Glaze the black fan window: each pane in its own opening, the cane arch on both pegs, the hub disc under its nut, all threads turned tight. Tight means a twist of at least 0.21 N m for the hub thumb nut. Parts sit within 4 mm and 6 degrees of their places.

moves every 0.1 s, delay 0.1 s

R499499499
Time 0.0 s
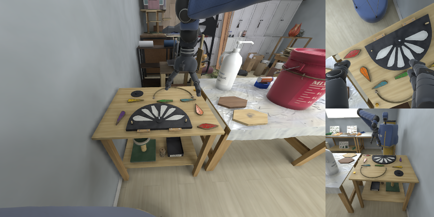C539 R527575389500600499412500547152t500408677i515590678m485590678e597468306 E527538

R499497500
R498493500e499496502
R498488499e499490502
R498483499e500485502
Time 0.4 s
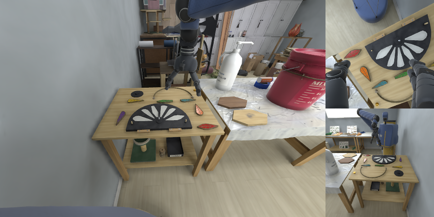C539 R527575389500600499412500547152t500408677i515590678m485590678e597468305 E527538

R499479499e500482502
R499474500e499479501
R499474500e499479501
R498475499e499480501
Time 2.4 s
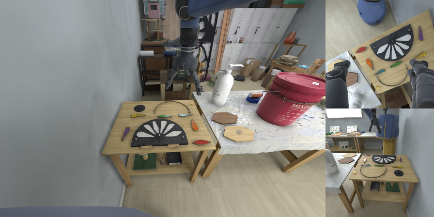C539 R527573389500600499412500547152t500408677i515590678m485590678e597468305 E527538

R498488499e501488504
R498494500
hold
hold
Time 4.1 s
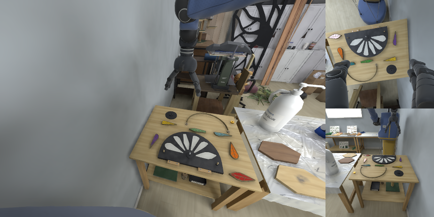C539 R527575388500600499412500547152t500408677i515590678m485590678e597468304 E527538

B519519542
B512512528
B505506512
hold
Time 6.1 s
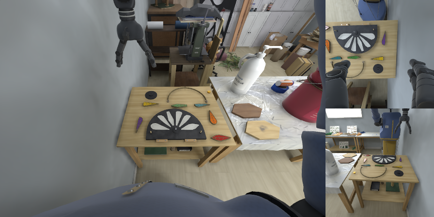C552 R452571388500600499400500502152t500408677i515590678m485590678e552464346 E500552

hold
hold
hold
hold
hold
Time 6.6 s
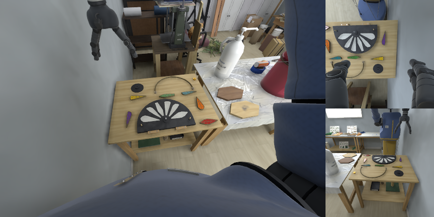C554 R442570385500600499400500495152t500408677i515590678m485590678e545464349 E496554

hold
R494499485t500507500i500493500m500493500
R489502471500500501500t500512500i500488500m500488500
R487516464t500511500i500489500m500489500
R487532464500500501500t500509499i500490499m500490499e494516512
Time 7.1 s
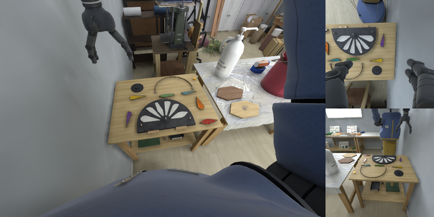C554 R438573375499600500400499495138t500419677i515579679m485579679e544465351 E496554

R490548473t500507500i500489500m500489500e492525518
R493558484t500506500i500489500m500489500e492533523
R496564491t500506500i500488500m500488500e492538525
R497564493500500501500t500507500i500489500m500489500e492538523
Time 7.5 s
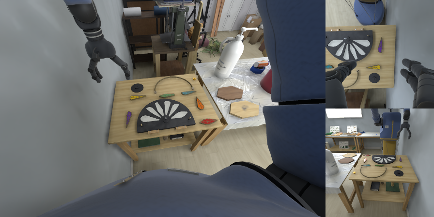C554 R435598367499600500400499495117t500427677i515566678m485566678e540478359 E496554

R498563493t500507500i500489500m500489500e491539521
R498563494t500508500i500488500m500488500e489540520
R498563495t500508500i500488500m500488500e489542519
R499563497t500509500i500488500m500488500e489543518
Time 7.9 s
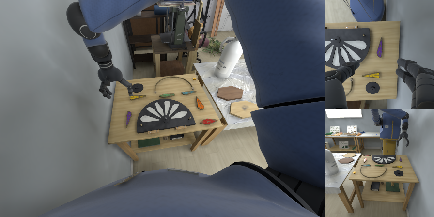C554 R434626365499600499400499495094t500436677i515552678m485552678e534495368 E496554

R499564498t500509500i500488500m500488500e488544516
R499563498t500510500i500489500m500489500e488544514
R500562498t500509500i500495500m500495500e489544512
R499557499t500510500i500496500m500496500e489542510
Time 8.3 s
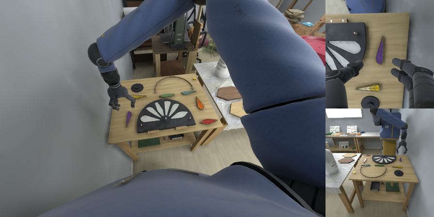C554 R434654364499600499400499495070t500447677i515540678m485540678e529513373 E496554

R499547499t500511500e492535508
R500534499t500502499i500497499m500497499e494526505
R500518499t500509498i500491498m500491498
Rt500501500i500499500m500499500
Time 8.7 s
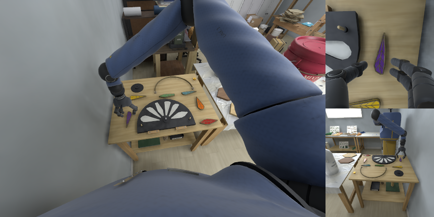C554 R434671364499600499400499495058t500456676i515536677m485536677e525525375 E496554

Rt500510499i500495499m500495499
Rt500502501i500504501m500504501
hold
hold
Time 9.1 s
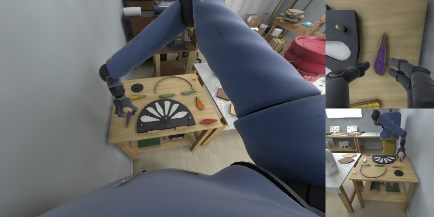C554 R434671364498600500400498495052t500461676i515536678m485536678e525525376 E496554

R499498499
R498498499
hold
hold
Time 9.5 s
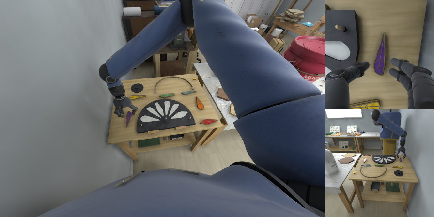C554 R434670364498600500400498495054t500461677i515538678m485538678e525525376 E496554

hold
R500500499
R500502500
R500504500
R499505500
R499505499
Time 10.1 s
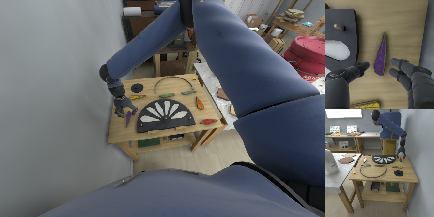C554 R434672365498600500400498495054t500461677i515538678m485538678e525526376 E496554

R500505499
R500505500
R499504500
R499504499
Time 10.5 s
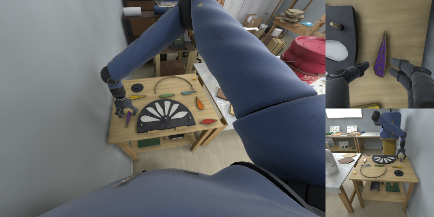C554 R434675365498600500400498495054t500461677i515538678m485538678e525528376 E496554

R499505499
R499505499
R500504499
R500504499
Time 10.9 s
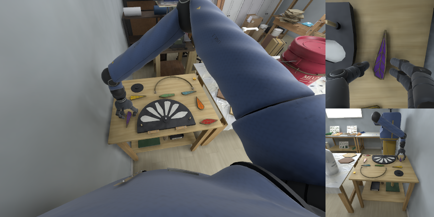C554 R434677365498600500400498495054t500461677i515538678m485538678e524530376 E496554

R500505499
R499505499
R499499499
hold
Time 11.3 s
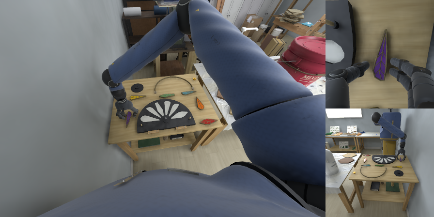C554 R434678365499600500400499495054t500461676i515538678m485538678e523531377 E496554

hold
hold
hold
hold
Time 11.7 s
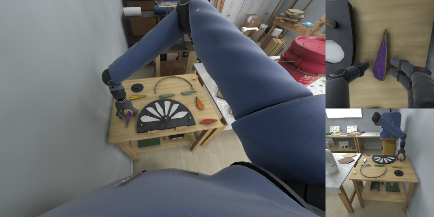C554 R434678365499600500400499495054t500461677i515538678m485538678e524531377 E496554

Rt500505500i500495500m500495500
hold
Rt500505500i500495500m500495500
Rt500505500i500495500m500495500
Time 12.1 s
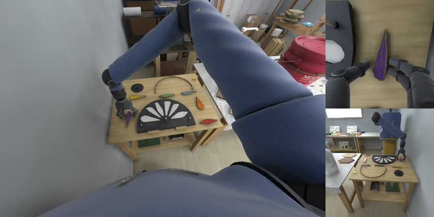C554 R434678365499600500400499495046t500465677i515533678m485533678e524531377 E496554

Rt500505500i500495500m500495500
Rt500505500i500495500m500495500
Rt500505500i500495500m500495500
Rt500505500i500495500m500495500
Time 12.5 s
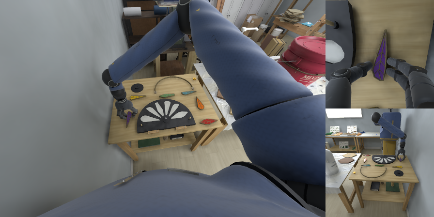C554 R434678365499600500400499495036t500469677i515528678m485528678e524531377 E496554

Rt500503499i500499499m500499499
Rt500511497i500493498m500493498
Rt500519494i500487496m500487496
Rt500522492i500484495m500483495
Ri500484495
Rt500521492i500483495m500482495
hold
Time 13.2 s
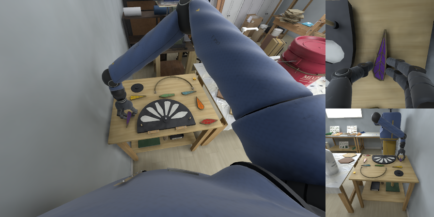C554 R434678365498600500400498495032t500472676i515527678m485527678e524531377 E496554

hold
R500486499500499500500
R503473500500497500500
R514463503500492500500e519470498
R528462507500485500500e529462497
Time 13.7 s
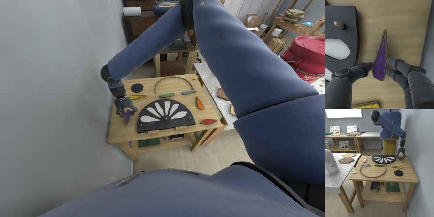C554 R437668365498600500401498489032t500472676i515527678m485527678e529523376 E496554

R542474512500477500500
R552489515500472500500
R556498516500470499500e546483500
R555500515500470499500e540482497
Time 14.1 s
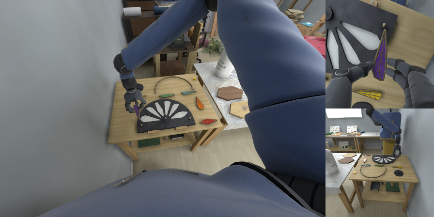C554 R458662371498600500413498451032t500472676i515527678m485527678e547511375 E496554

R552502514500471499500e539487497
R546505513500474499500e534493498
R529513508500484499500
R511519503500494499500e508520506
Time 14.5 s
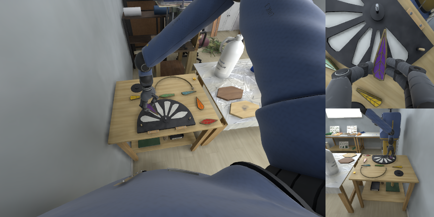C554 R477665377498600499436498423032t500472676i515527678m485527678e560508374 E496554

R500514500e504521506
R498504499
hold
hold
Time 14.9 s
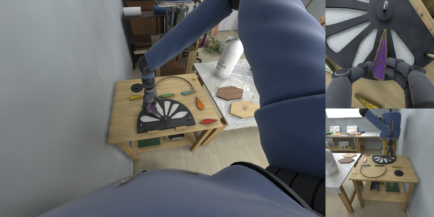C554 R477669376499600499437498423032t500472676i515527678m485527678e561512375 E496554

hold
hold
R500503501
R500508502
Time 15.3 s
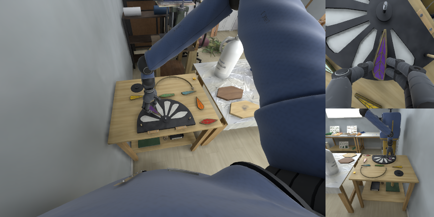C554 R477669377499600499436498423032t500472676i515527678m485527678e561513376 E496554

R499509501500499500500
R499508499
R499505498
hold
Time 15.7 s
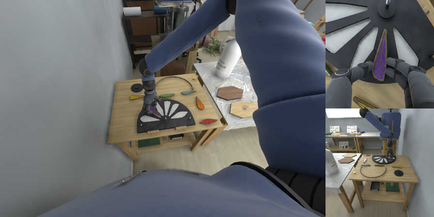C554 R478673377499600498437498422032t500472676i515527678m485527678e561516376 E496554

R499499499
hold
Rt500516495i500487496m500486496
Rt500505499i500496499m500495499
Rt500499500i500501500m500501500
Rt500498500i500502500m500502500
Rt500497500i500502500m500503500
hold
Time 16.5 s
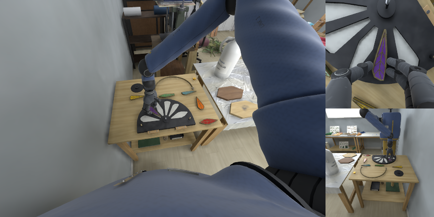C554 R477673377499600499437498422036t500470676i515529678m485530679e561516376 E496554

Rt500498500i500501500
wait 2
R499498499
Rt500499500
hold
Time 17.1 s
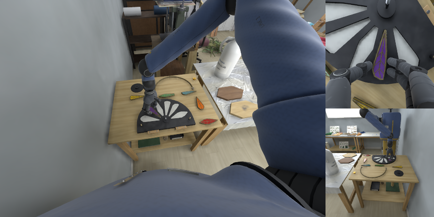C554 R477673377499600499437498422039t500469676i515530678m485531679e561516376 E496554

hold
R501485500t500495500i500505500m500504499
R504472505500497500500e510479494
R517475520500487500500e527491496
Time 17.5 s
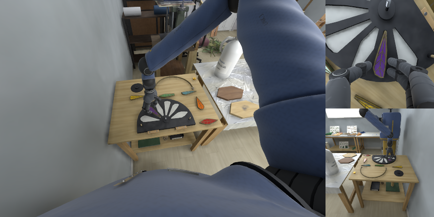C554 R478667378499600499439498421046t500465676i515533678m485533678e563511375 E496554

R530486536500477500500m500502500e536501497
R539495544500472500500
R540497547500471500500
R538498546500471499500
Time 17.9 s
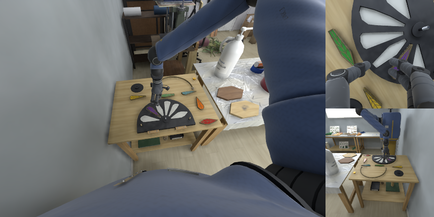C554 R494664396499600498474497404049t500463676i515535678m485535678e576509372 E496554

R536498545501471499500e516499497
R537499545501472500500e529517500
R537501543501473500500e538535502
R526511529501481499500e530541504
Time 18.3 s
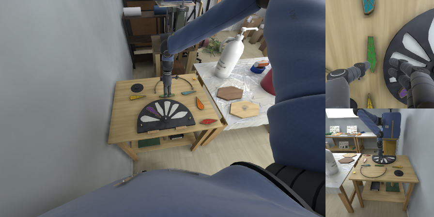C554 R511664416499600497516497401049t500463676i515535678m485535678e589515372 E496554

R512519512501491499500e514539506
R501514503e503525505
R498504499
hold
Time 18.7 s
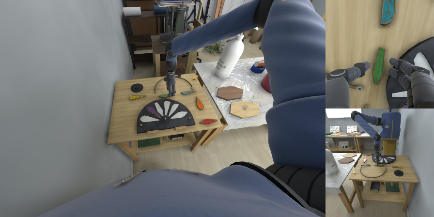C554 R514670419500600497524497403049t500463676i515535678m485535678e592525373 E496554

hold
R500507498t500503500i500496500m500497500
R501515498t500502500i500497500m500498500
R500518498t500509498i500492498m500493499
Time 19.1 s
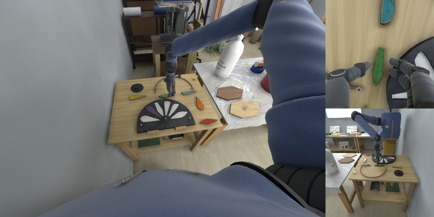C554 R514673419500600498524498403045t500465676i515532678m485533678e592527373 E496554

R499515499t500502500i500498500m500499500
R499508499t500509498i500493498m500493499
R500501499501500500500t500498501i500502501m500501501
hold
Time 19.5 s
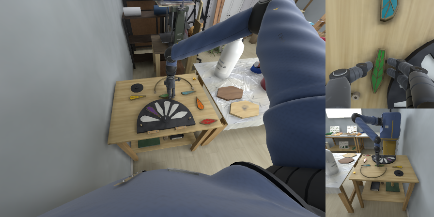C554 R514678419500600498524498403034t500472675i515527677m485529677e592530374 E496554

hold
Rt500503501i500496500m500496500
Ri500495500m500495500
R499500499t500505500i500495500m500495500
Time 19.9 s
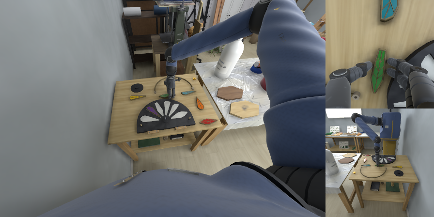C554 R514678419500600498524498403034t500471677i515527678m485528678e592530374 E496554

Rt500505500i500495500m500495500
Rt500505500i500495500m500495500
Rt500501500i500499500m500495500
Rt500505498i500497499m500497499
Rt500513495i500491497m500491497
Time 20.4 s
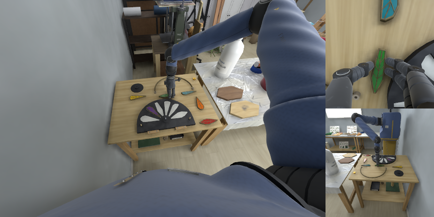C554 R514678419500600499524499403028t500473677i515524678m485524678e592530374 E496554

Rt500521492i500485495m500486495
Rt500522491i500484494m500484494
Ri500484494
Rt500519493i500485495m500485495
Rt500514495i500489496m500488496
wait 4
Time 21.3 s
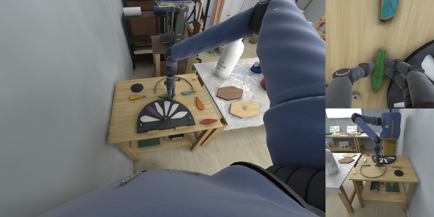C554 R514678419500600498524498403027t500475676i515524678m485524678e592531374 E496554

hold
R499484499
R497470497500496500500
R491461488500483500500t500516495i500488497e496470495
R484462478500468499500t500515495i500489497e494474496
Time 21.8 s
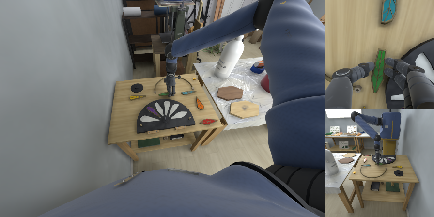C554 R513668416500600499535499406027t500474676i515523678m485524678e592522372 E496554

R478475472500458499500t500516495i500488497e493488499
R476492469500453499500t500518494i500486496m500486495e485493502
R476499468500451499500t500520493i500485495m500484495e479488502
R476499468499451500500t500521492i500484494m500483494e476484501
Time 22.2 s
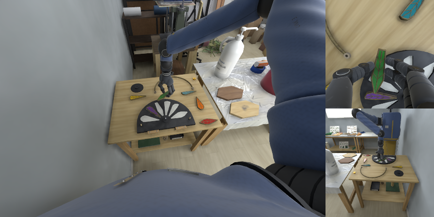C554 R503662404502600500587498450026t500475676i515523678m485524678e586515372 E496554

R476499467499451500500
R477498468500451500500
R477501468500452500500e484503504
R478505471500456500500e487509505
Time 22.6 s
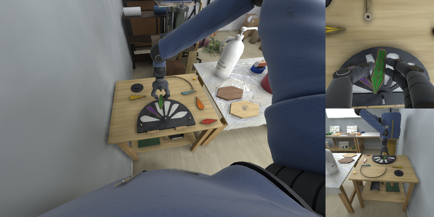C554 R493662391502600501597498522026t500475676i515523678m485524678e577511373 E496554

R486514480499471500500e487514506
R494520491499488500500
R498514497500497500500
R499504499t500516495i500488497m500487496
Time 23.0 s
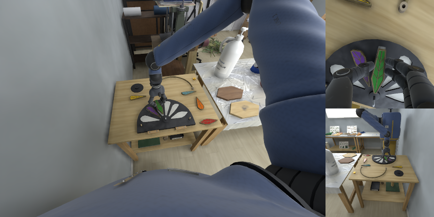C554 R489669386502600501588498548026t500475676i515523678m485524678e572516375 E496554

Rt500514495i500489497m500488496
hold
R500499499
R500503501
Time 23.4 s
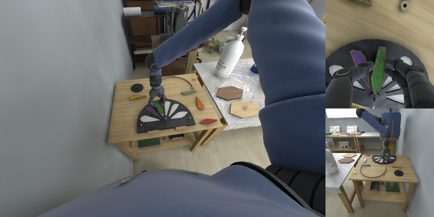C554 R489669386502600501588498548027t500474676i515523678m485524678e572516375 E496554

R500507502
R500509501
R500508499
R499504498
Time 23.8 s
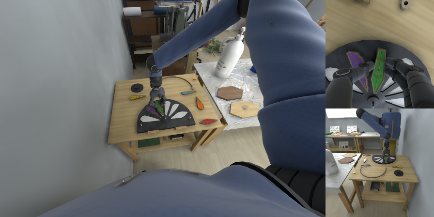C554 R490673386502600501588498548027t500474676i515523678m485524678e572519376 E496554

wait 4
Rt500511496i500491497m500491497
Rt500504499i500497499m500497499
Rt500499500i500501500m500501500
Rt500498500i500502500m500502500
Rt500497500i500503500m500503500
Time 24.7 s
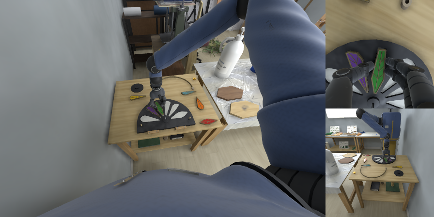C554 R490674386502600501588498548029t500473676i515525678m485525678e572519376 E496554

hold
Rt500498500
Rt500498500
hold
hold
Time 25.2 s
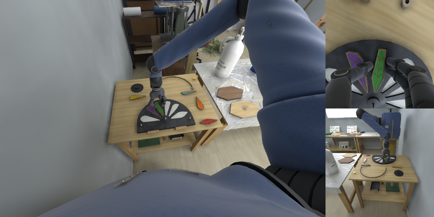C554 R490674386502600501588498548035t500470676i515527678m485528678e572519376 E496554

R499498499
hold
Rt500501500i500501500
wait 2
R501486500500501500500t500491501i500509500m500509500
R505474502500504500500t500489501i500510500m500511500
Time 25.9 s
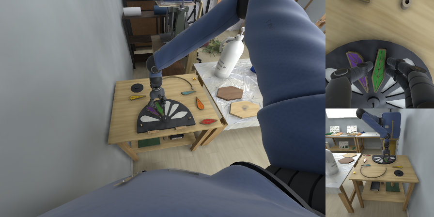C554 R490671386502600501588498547038t500469676i515530678m485529678e573517375 E496554

R519475512500516500500t500491500m500509500
R535485522500528500500e537498493
R545493528500534500500e543504492
R547497530500536500500e543509492
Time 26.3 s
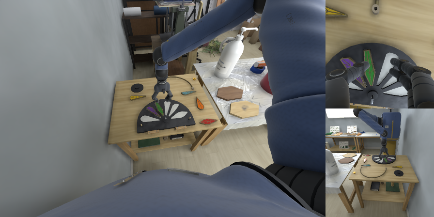C554 R504664395502600501599498513055t500461677i515538678m485538678e588515372 E496554

R547499530500537500500e542511491
R547498529500537500500
R547499528500537499500
R547498529500537499500
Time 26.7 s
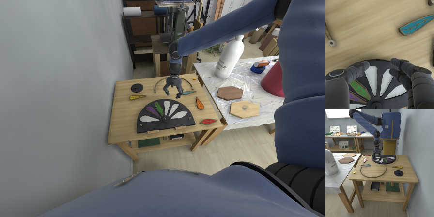C554 R525664408501600499590498457055t500460676i515538678m485538678e605519367 E496554

R547498530500537500500
R547498530500536500500e528512490
R546500528500535499500e524511491
R541503525501533499500e520515493
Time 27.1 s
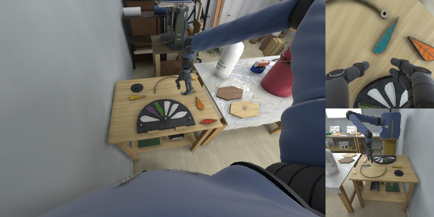C554 R546664420500600498554498416055t500460676i515538678m485538678e618524362 E496554

R527511516501521499500e512517497
R511517507501509499500e502516502
R501512501e498510503
R499504499
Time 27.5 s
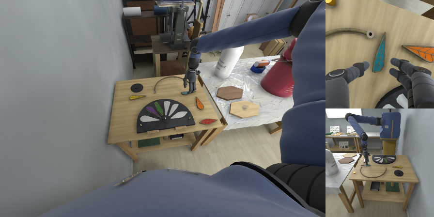C554 R553670425501600498535498406055t500460676i515538678m485538678e621529361 E496554

hold
hold
hold
hold
R498506499t500502500i500498500m500498500
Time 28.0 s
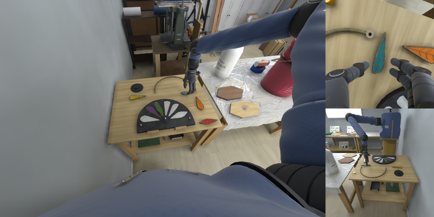C554 R553670425501600498535498406055t500460676i515538678m485538678e621529361 E496554

R497514499t500509498i500493498m500493498
R498517499500501501500t500502500i500498500m500498500
R499515499t500509498i500492498m500492498
R500508499500500500500t500498501i500501501m500500501
